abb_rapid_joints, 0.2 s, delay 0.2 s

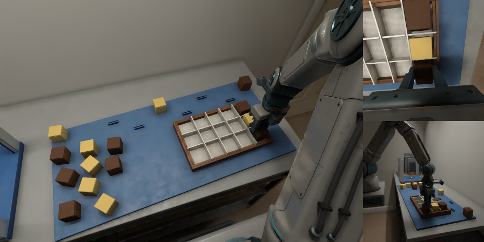R joints 36 34 0 116 0 31 -38, 429 -261 78, 0 1 -100, 4 -100 -1, 38. Torso joints 536. Base. Camera 130 134 696, 54 -18 -82, -31 -95 1
MoveAbsJ [35.6,33.6,0.3,115.7,0.1,31.0,-37.9], vmax, fine, tool0;
g_MoveTo 38.3;
Set_torso [536.4];
Set_base [0.0,0.0,0.0];

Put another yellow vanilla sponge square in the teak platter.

MoveAbsJ [35.4,34.4,0.1,116.1,-0.1,29.3,-37.6], vmax, fine, tool0;
g_MoveTo 53.3;
